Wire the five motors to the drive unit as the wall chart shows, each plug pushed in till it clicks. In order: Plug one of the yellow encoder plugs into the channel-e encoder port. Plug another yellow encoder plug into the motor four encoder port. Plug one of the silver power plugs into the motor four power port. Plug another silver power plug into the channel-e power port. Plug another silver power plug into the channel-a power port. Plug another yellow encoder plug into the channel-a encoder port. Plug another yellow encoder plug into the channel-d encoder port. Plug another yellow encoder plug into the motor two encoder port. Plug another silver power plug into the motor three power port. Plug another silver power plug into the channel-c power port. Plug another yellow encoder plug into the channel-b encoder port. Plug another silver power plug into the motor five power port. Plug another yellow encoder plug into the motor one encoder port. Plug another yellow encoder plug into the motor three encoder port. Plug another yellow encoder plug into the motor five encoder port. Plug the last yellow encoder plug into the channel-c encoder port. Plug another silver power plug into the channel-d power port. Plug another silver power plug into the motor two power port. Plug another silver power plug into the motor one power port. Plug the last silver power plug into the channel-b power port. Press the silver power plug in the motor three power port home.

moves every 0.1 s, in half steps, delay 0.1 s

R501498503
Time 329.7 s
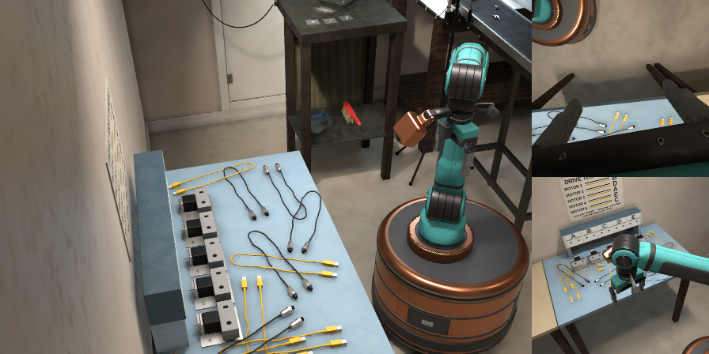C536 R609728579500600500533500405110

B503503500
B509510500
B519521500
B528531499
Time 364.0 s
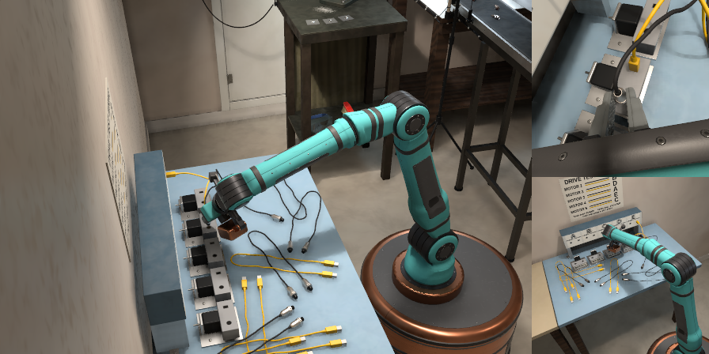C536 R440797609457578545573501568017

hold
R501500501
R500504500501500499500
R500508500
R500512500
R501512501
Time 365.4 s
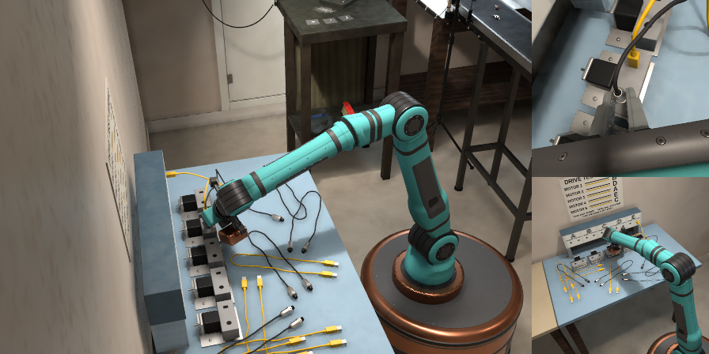C536 R440801609457577546573500568017

R501526501
R501524501
R501528501
R501498501499500499500
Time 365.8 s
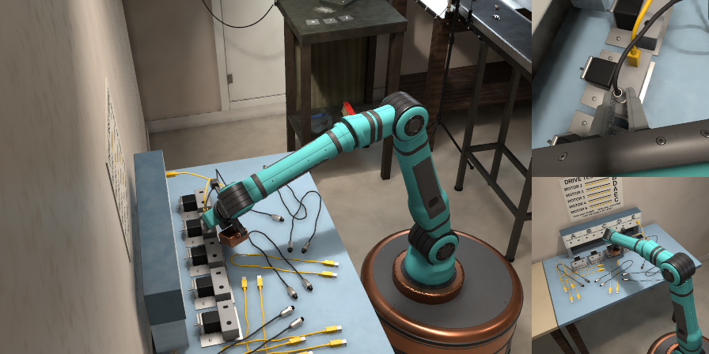C536 R440802609456576547573500568017

hold
hold
hold
R501498501499500499500
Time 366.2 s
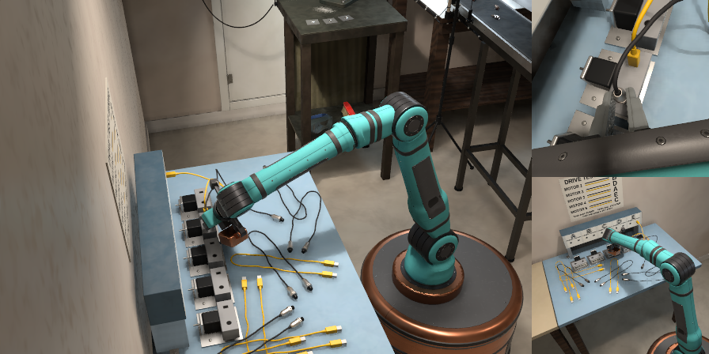C536 R440802609456577547573500568017

hold
R501498501497500497515
hold
hold
R501498501
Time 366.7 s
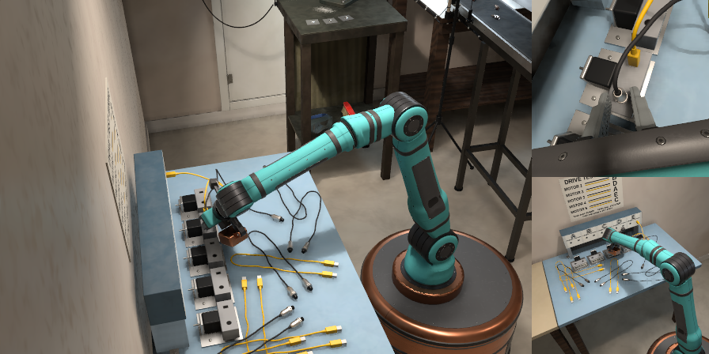C536 R440802609457578546573500568032

R503494500
R506482497499498501500
R514462491497498503500
R529430486492496500500
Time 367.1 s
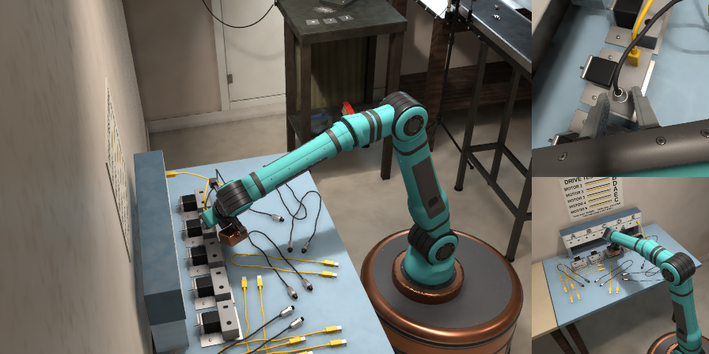C536 R440801609457578545573500568032

R549416491486496492500
R574434521479498472500
R593466550474500452500
R597500569466498437500
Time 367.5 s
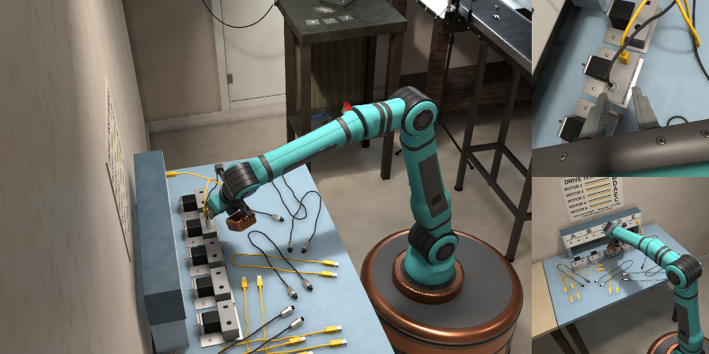C536 R448790609462584539572501569032

R596514570461496431500
R592518567455492431500
R589516564449490435500
R587514561445488440500
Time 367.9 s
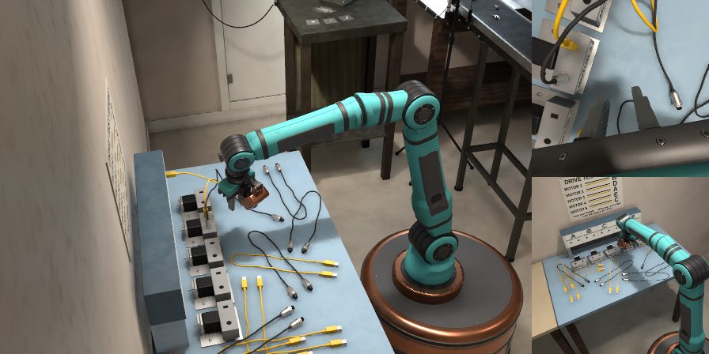C536 R465792621499599514567490574032

R586514562442486445500
R586516560438488450500
R584524556442490454500
R575542538451492459500
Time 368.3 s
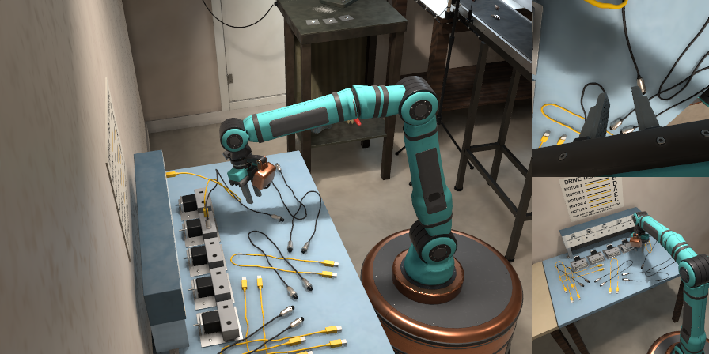C536 R477795630525596487560496580032

R560554518465494466500
R541554502480496475500
R527540496491496484500
R515522497499498491500
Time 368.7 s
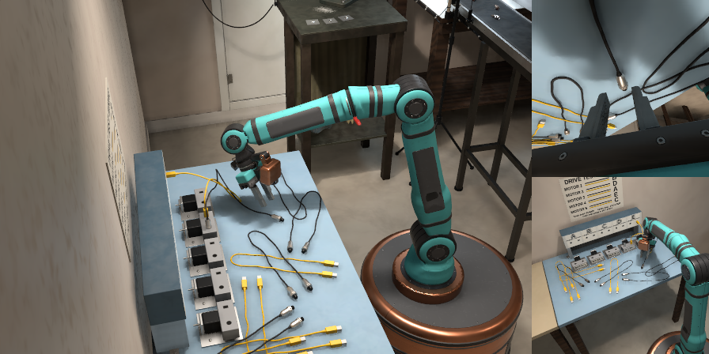C536 R486803633543585470557501582032

hold
hold
hold
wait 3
R503498498
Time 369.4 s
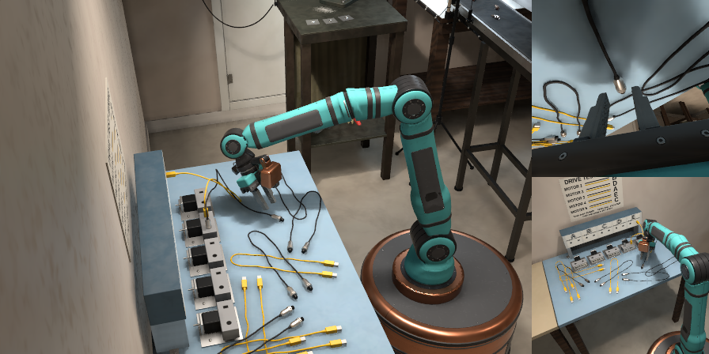C536 R487805633544585470556500583032

hold
hold
hold
R502500499495498493500
R501506497492494488500
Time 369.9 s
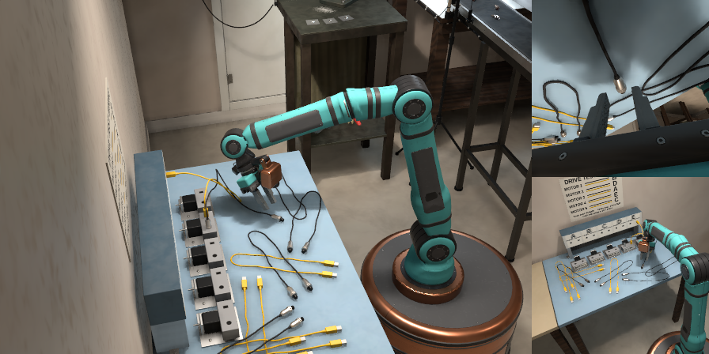C536 R487805633544585470556500583032

R504514495490494485500
R511522491492494488500
R520528487
R525532484
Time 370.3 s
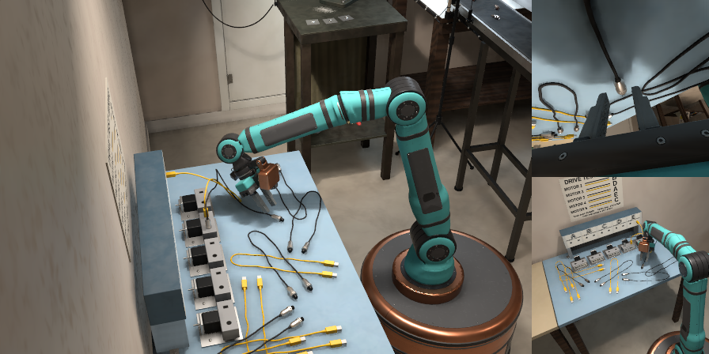C536 R488808632552579468553500585032

R525532484
R523528488
R516520492
R511512495500500500469
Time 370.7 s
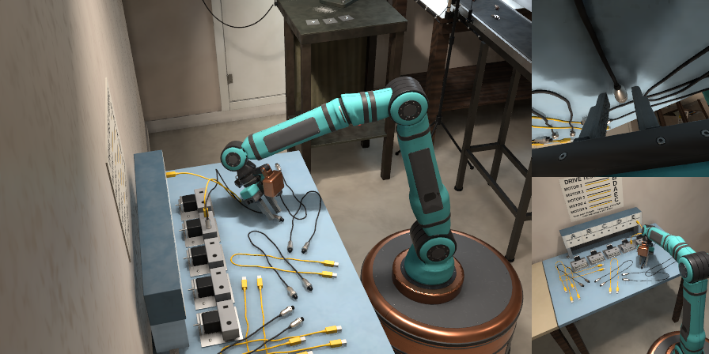C536 R492813629552579468553500585032

R505504497
hold
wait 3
R502488499499500503500
R499472498500502507500
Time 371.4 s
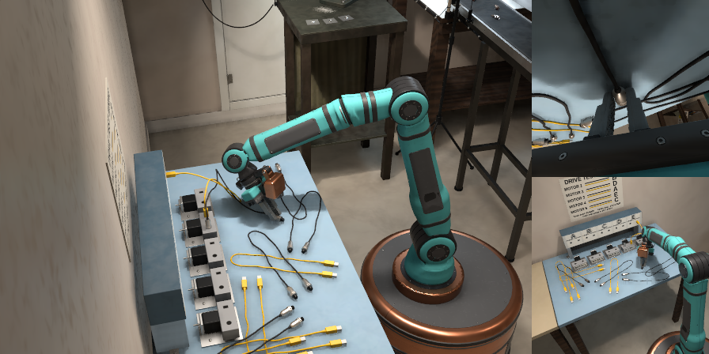C536 R492814629552579468553499585017

R492442498505512516500
R483418499512524523500
R471404500520540527500
R464402501525554529500
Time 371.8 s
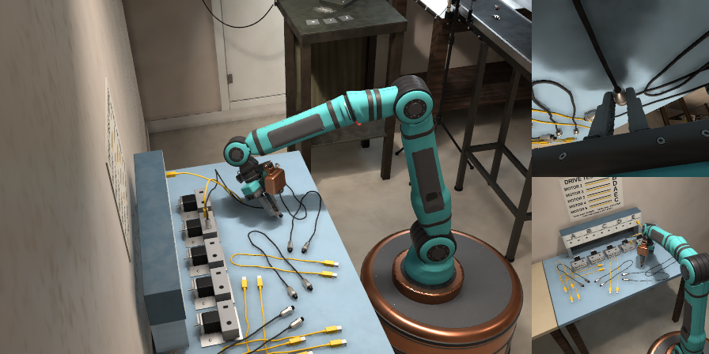C536 R491807629545583467557501582017

R456410502525564529500
R455418504523570528500
R452424503518574525500
R449432502515576523500
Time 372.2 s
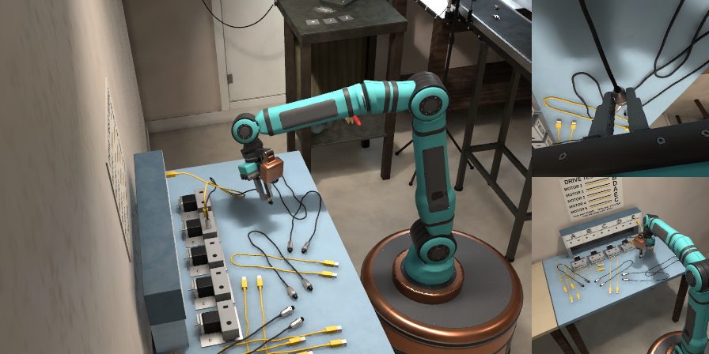C536 R484792629521593469581502559017

R443440502510578522500
R437448503506578520500
R433458505500580519500
R429464506496580518500
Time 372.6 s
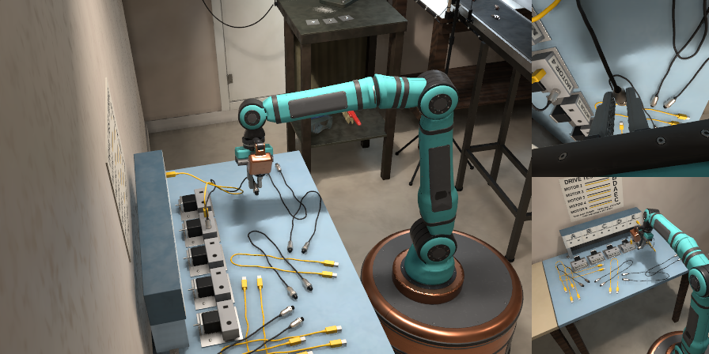C536 R475783630497596472597509520017

R425472505492580517500
R424480506490580516500
R422486505486578514500
R421492506483578515500
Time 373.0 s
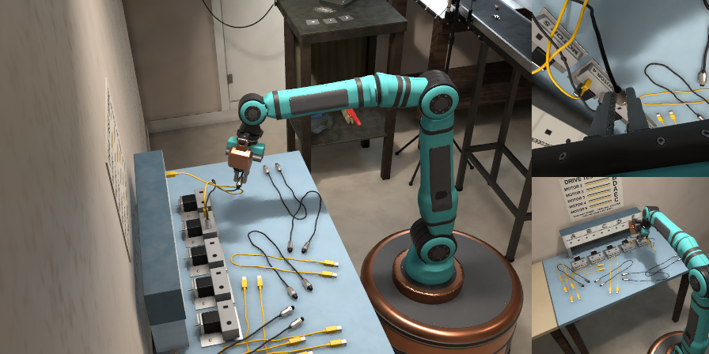C536 R463778631477594475595517476017

R419494506480576514500
R415496506476576515500
R410496506472576516500
R405496505469574516500
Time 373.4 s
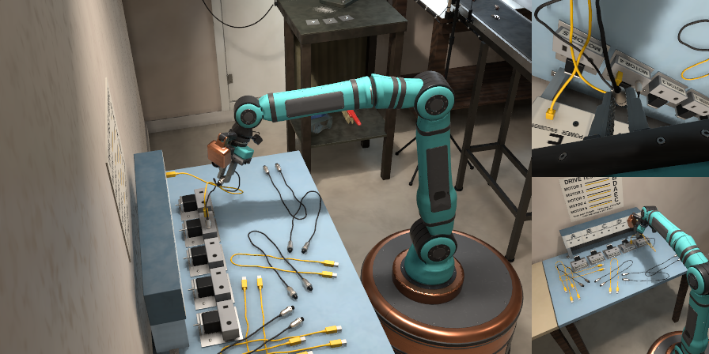C536 R450776632460589480575519436017

R398496504467572515500
R390500504465568517500
R392506499469556514500
R401514495475542511500
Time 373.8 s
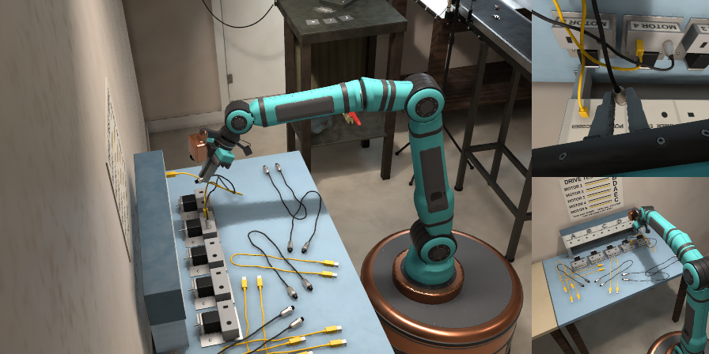C536 R431776633444581484537507407017

R424514492485524507500
R448514491
R472506495
hold
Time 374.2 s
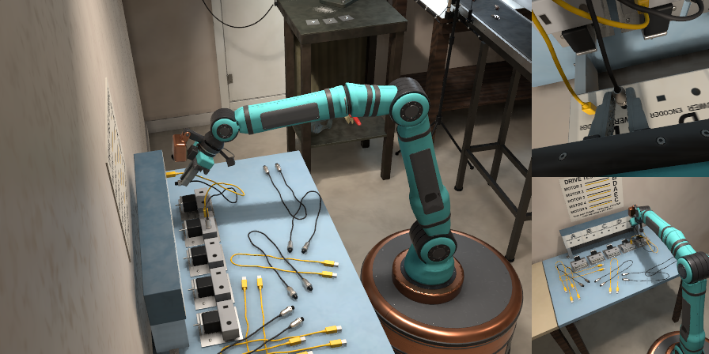C536 R419778632439578485523500403017

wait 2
R502498499
R499498498
R493498496
R489498495
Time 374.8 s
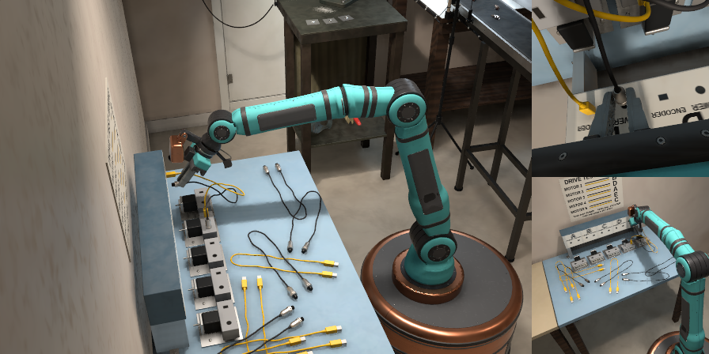C536 R417779631439578485523500403017

R487498495
R489498495
R488496497
R488496497
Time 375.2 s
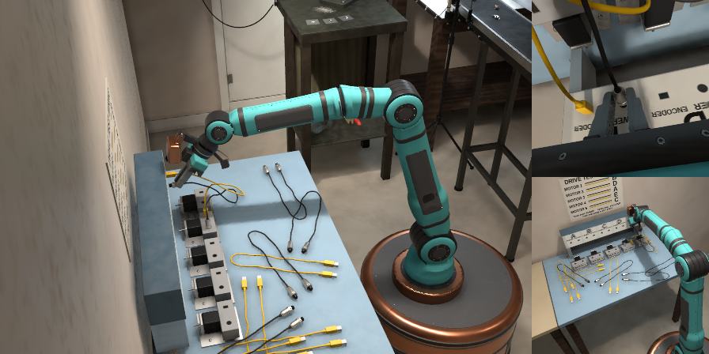C536 R415779631439578485523500403017

R488496497
R485498494
R485498494
R483498494
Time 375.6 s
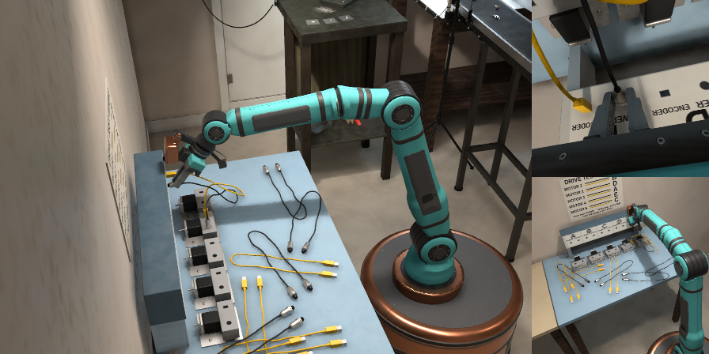C536 R413779630439578486523500403017

R481498493
R477498493
R481498493
R502498499499500504500
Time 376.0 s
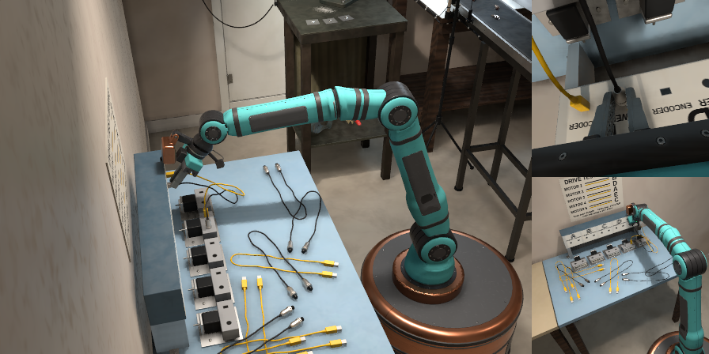C536 R412779630441579486523500403017

hold
hold
hold
hold
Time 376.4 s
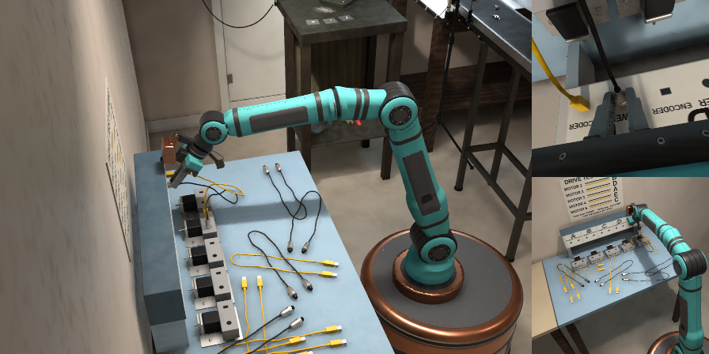C536 R412779630439578486523500403017

hold
R504496499500500500500
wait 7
R504496499500500500515
hold
hold
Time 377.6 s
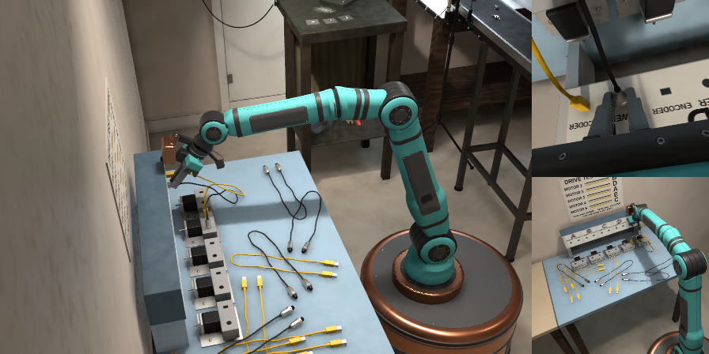C536 R412779630439578486523500403032

hold
R502496500
R508486500499500504500
R519474498499500506500
R547454484499498506500
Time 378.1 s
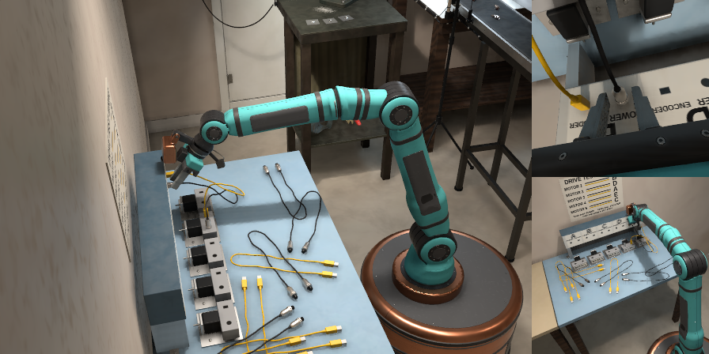C536 R413778630439578486523500403032

R572440463500494502500
R591454425500490492500
R598484392500486482500
R598514366503482472500
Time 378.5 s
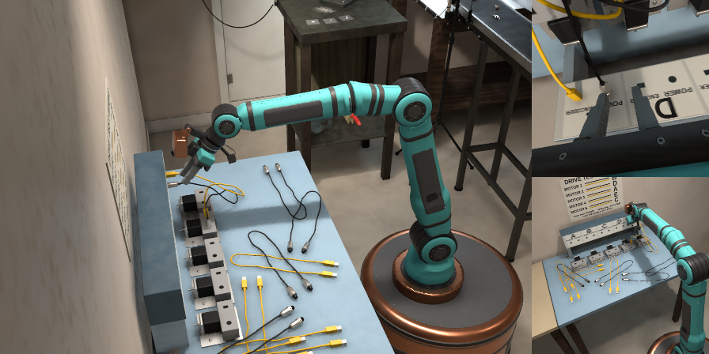C536 R424770623439578484526500403032

R597528359503482466500
R598532356505482462500
R598534358508482458500
R599534359511482457500
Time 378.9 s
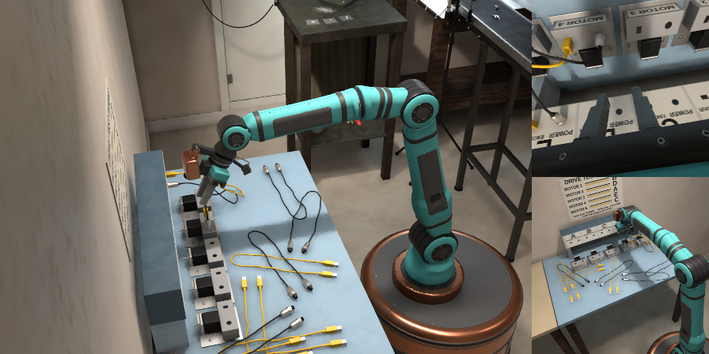C536 R439775601456588481535496406032

R598534362513482456500
R599534363516482455500
R598534364517482455500
R596532366521482455500
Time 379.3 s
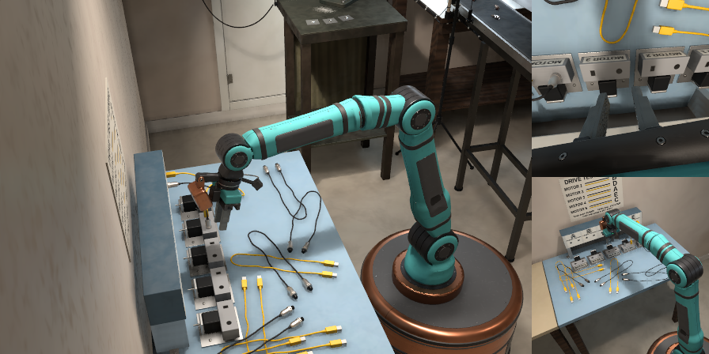C536 R455781578480597485542494410032

R595530368523484458500
R593530370523484460500
R594530371524484463500
R592530371524484465500
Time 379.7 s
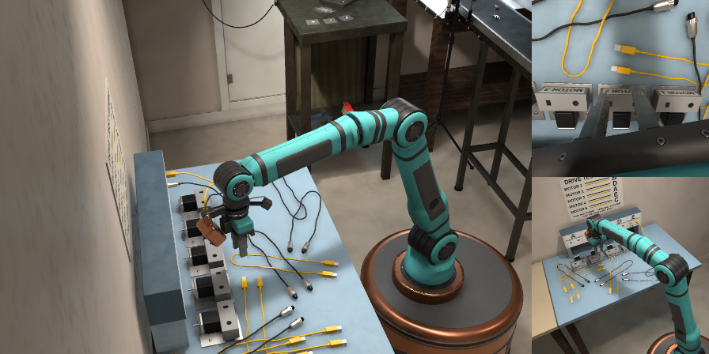C536 R470786557504600497549495413032

R590530372525482468500
R589536376524482472500
R588544385523482475500
R577556412520486477500
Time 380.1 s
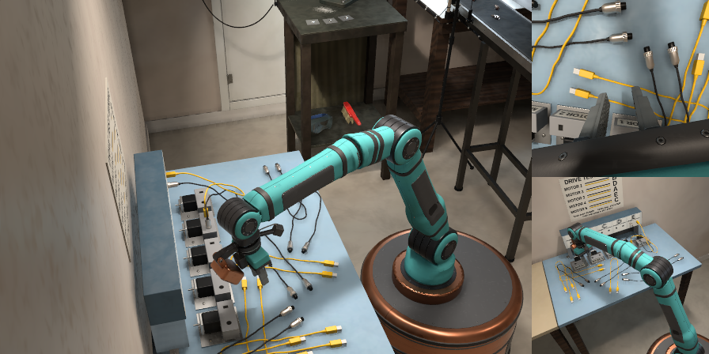C536 R484791536520597512557498418032

R561566443517490480500
R540560473514496485500
R523546493509498489500
R513526500
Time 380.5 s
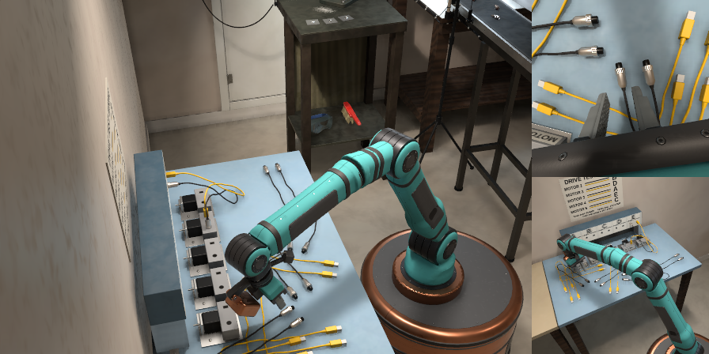C536 R494802527529593523561500421032

hold
R503500502
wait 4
R499496504
hold
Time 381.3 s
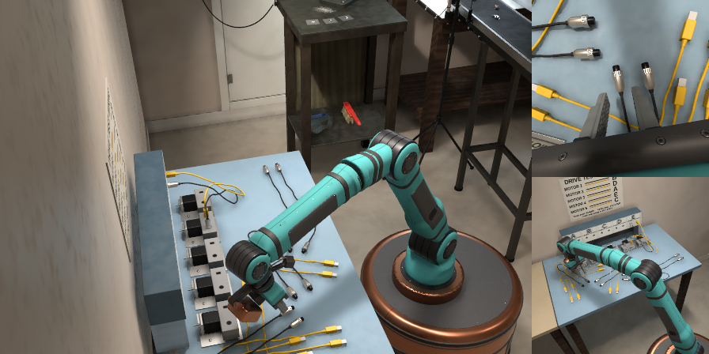C536 R495804527530592524562500421032

hold
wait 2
R502500504499502502500
R505504507498502503500
R508514509496502505500
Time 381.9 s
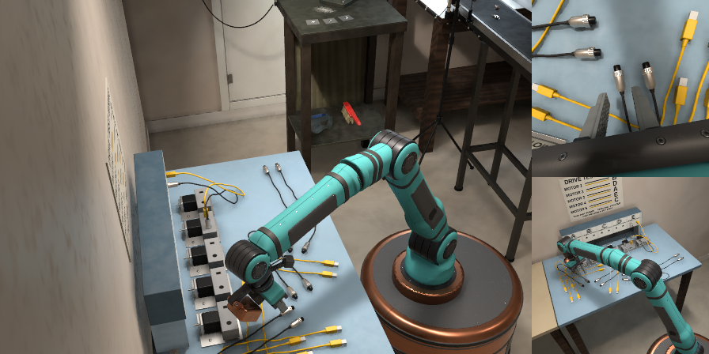C536 R494804527530592524562500421032

R510522510
R514534511
R514540511499502502500
R514540511
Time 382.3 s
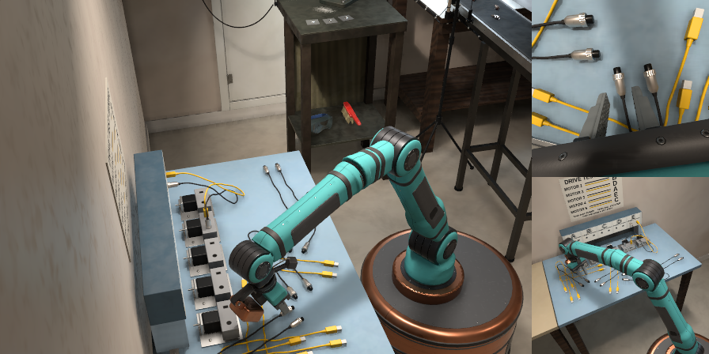C536 R496808528529593522561500421032

R512532511
R508522509
R505512506500500500469
hold
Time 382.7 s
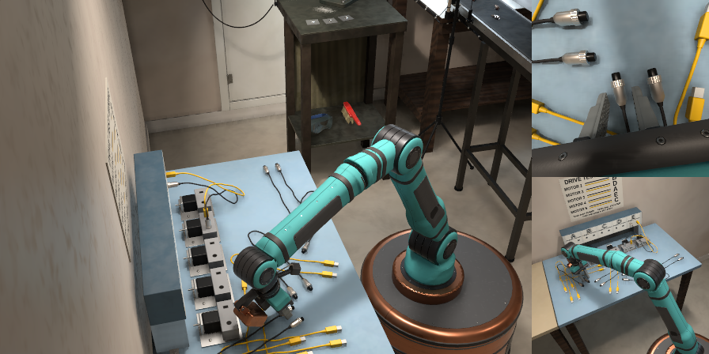C536 R498814529529593522560500420032

R503500502
hold
hold
hold
R500486503499500502500
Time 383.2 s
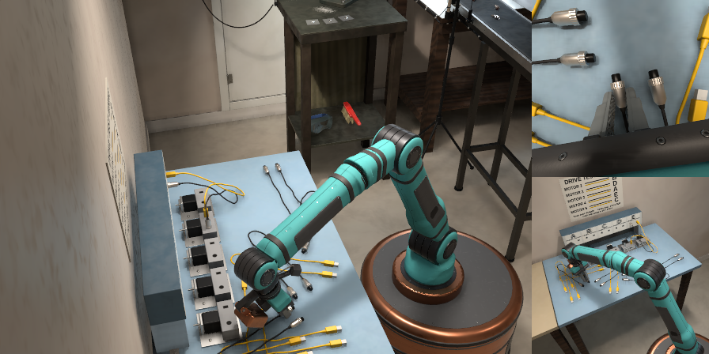C536 R498815530529593522560500420017

R499470502495498504500
R491446498487484508500
R482428497480468510500
R472428493476448511500
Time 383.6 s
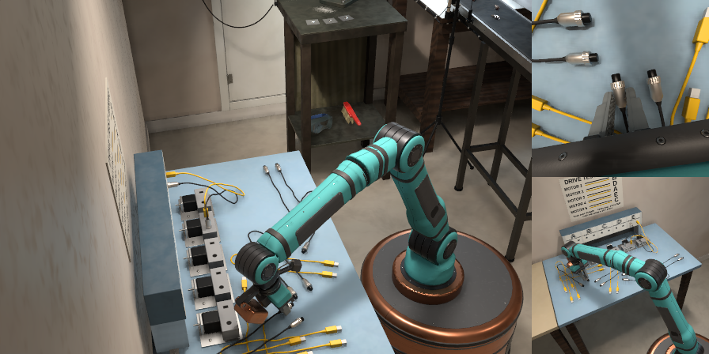C536 R497810529526595519563499423017

R460436491474436512500
R453450490476428510500
R451460491478424510500
R453466490480422510500
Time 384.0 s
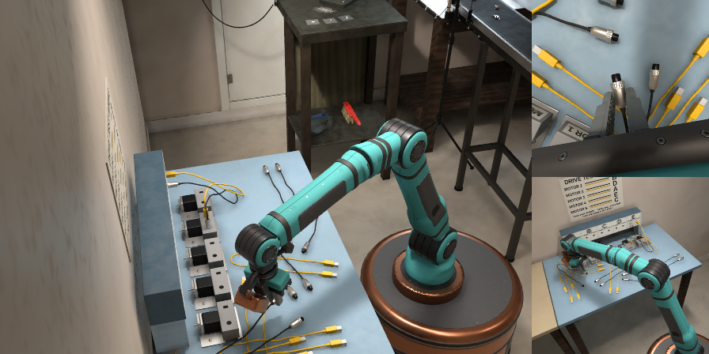C536 R491800528514598513587494450017

R455468491483422511500
R456470491487422511500
R455472492489422513500
R457474491492422513500
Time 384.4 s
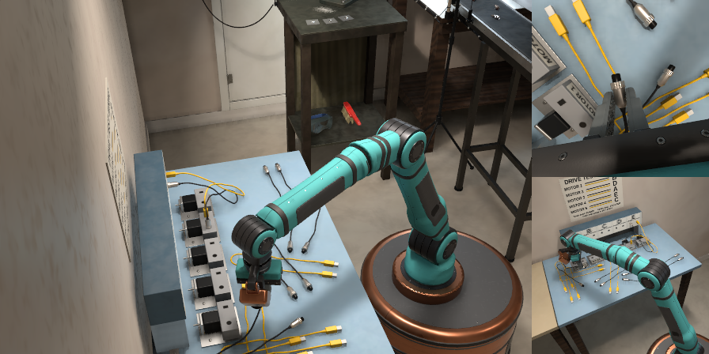C536 R483795526504600508600496493017

R458472493492420514500
R461470492497420514500
R460472494499420516500
R461472491501422515500
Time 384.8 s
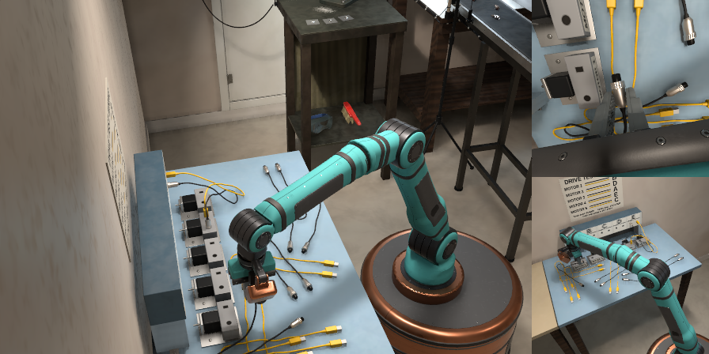C536 R476791524494600504593504537017

R460472492501422516500
R460472492504422517500
R461472492505422516500
R460470492507422518500
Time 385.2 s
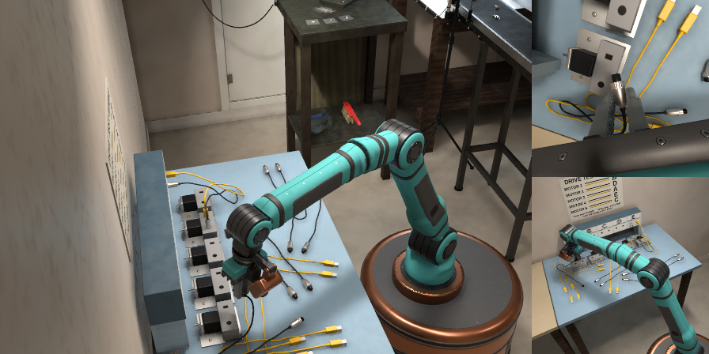C536 R469787522485599500567510574017

R457470491508422519500
R454468491511422521500
R451468490513424523500
R445466489514424523500
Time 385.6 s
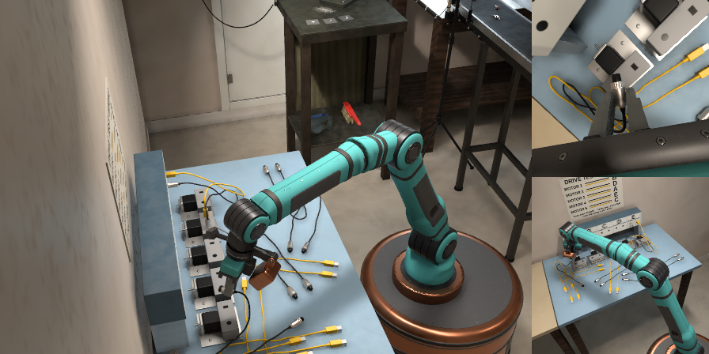C536 R462783520475597496527511596017

R440468489516426523500
R434478487514436521500
R432488486514450518500
R443498489509468513500
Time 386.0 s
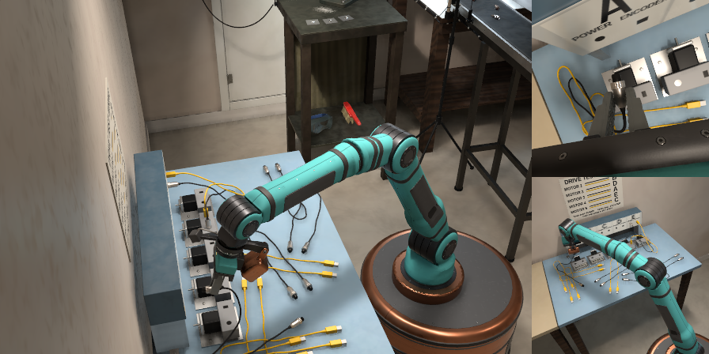C536 R452779518466594492487504599017

R457504493
R476502497
R490498500500500502500
hold
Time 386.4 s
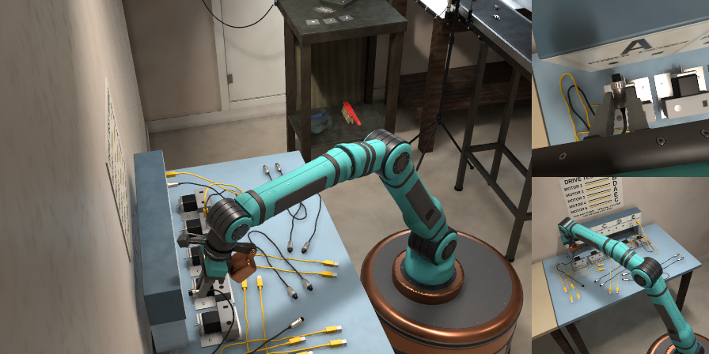C536 R445779517463592491476500597017

R501498502
hold
hold
R500496502
R494496501500502498500
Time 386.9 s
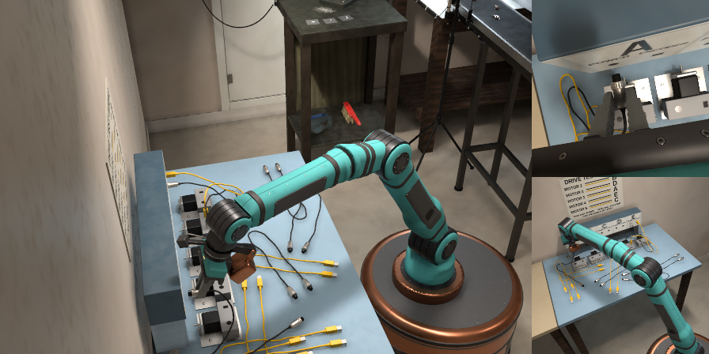C536 R445780517463592491477500597017

R490496500
R488498499
R488496499
R488496499
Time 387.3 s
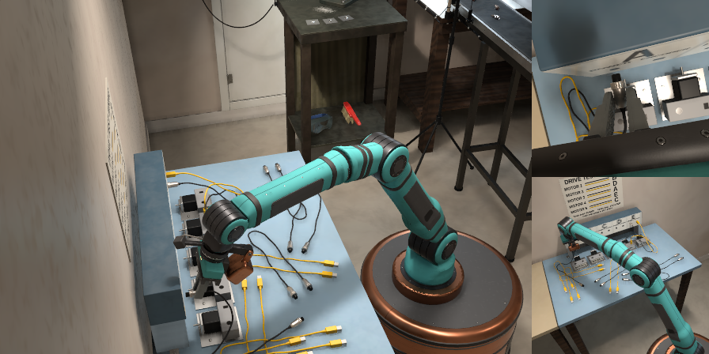C536 R443780516463593492478500597017

R486496499
R486496499
R486496499
R484498498
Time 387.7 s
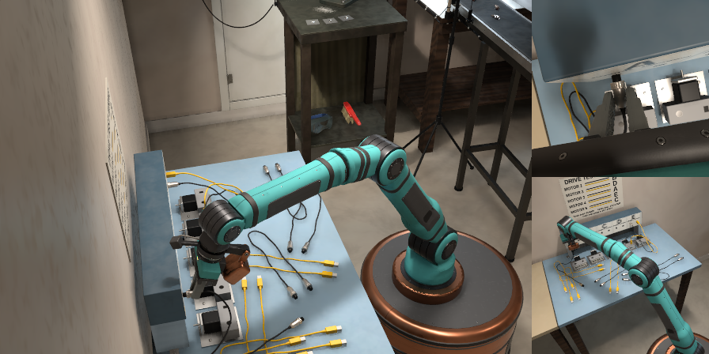C536 R441780516464593492478500598017

R484498498
R482498498
R478498497
R476498497
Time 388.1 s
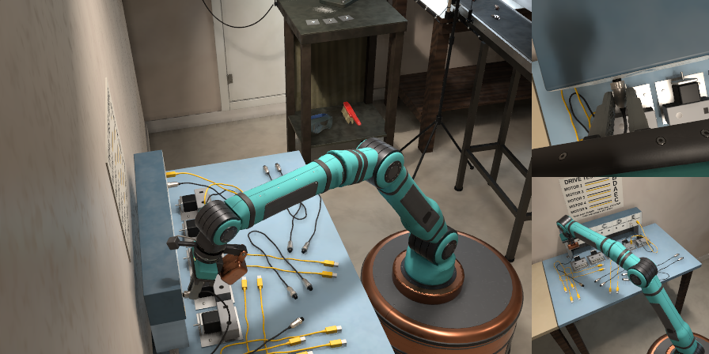C536 R439779515464593493478499598017

R478498497
R502498502499500504500
hold
hold
